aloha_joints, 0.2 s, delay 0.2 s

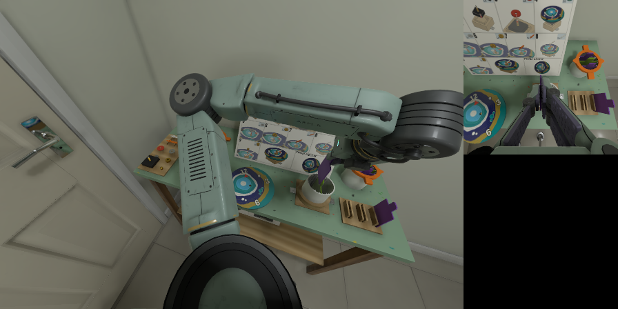R joints -19 109 63 132 -88 -101 83, 534 -288 230, 53 -17 -83, -30 -95 0, 2. Torso joints 611. Base. Camera 235 1 560, 68 1 -74, 1 -100 0
[-0.331, 1.905, 1.106, 2.307, -1.544, -1.761, 1.455, 0.02, 0.611, 0.000, 0.000, 0.000]

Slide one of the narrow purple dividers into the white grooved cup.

[-0.330, 1.876, 1.163, 2.346, -1.491, -1.739, 1.423, 0.00, 0.611, 0.000, 0.000, 0.000]
